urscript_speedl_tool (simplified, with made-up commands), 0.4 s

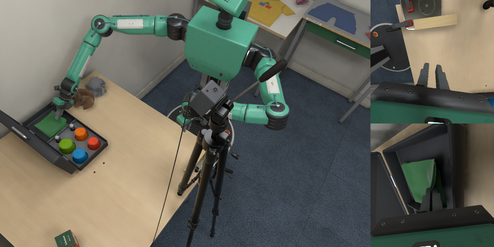R -590 1384 978, -36 77 -52, 44 64 63, 3. L 130 1192 823, 0 100 1, -77 0 -64, 16. Base. Camera 1418, 9 81 58, 99 -11 0

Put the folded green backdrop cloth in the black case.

right: speedl(in_tool([0.000, 0.000, 0.000, 0.00, 0.00, 0.00]), a=5)
right: rq_move(219)
left: speedl(in_tool([0.000, 0.000, 0.000, 0.00, 0.00, 0.00]), a=5)
left: rq_move(218)
set_base([0.000, 0.000, 0.000])
